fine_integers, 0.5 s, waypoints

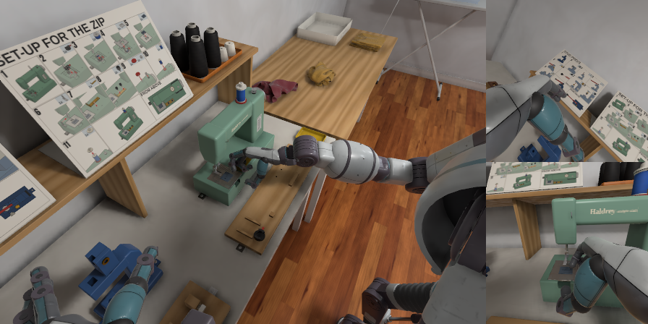R 644 120 89, 16 63 -76, 95 10 29, 29, tips 24 24 133, 25 92 135, 9 55 93. L 420 598 455, 87 -37 -32, -42 -90 -9, 119, tips 21 13 152, 30 -130 154, 6 -130 154. Base. Camera 160 566 850, 50 -48 -72, -68 -73 1
64401,11962,8854,-17042,-20917,-9125,2902,2373,2376,13288,2451,9186,13493,866,5450,9285,41969,59821,45536,23467,-5956,17133,11900,2138,1349,15195,2989,-12956,15361,575,-13006,15449,0,0,0

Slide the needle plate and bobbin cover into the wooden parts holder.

66930,13932,6863,-17051,-20910,-9131,2917,2376,2359,13287,2448,9192,13488,867,5470,9336,41994,59835,45523,23467,-5954,17131,11900,2134,1348,15195,2989,-12955,15362,575,-13005,15450,4,-12,1
